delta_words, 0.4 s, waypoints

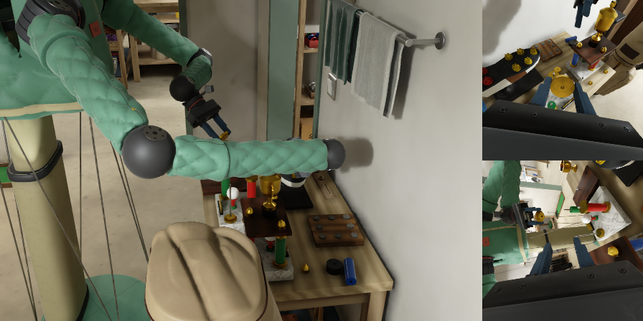R 97 684 1307, -66 40 63, 46 88 -8, 42. L -66 681 1482, 64 61 -46, -65 11 -75, 43. Base. Camera 980, 0 46 89, 100 0 0

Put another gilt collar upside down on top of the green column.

R right 51 down 52 near 53 tipnear 2 cw 1 tipright 17 L right 4 down 43 away 14 tipaway 19 cw 4 tipleft 21 close 10 B500500500
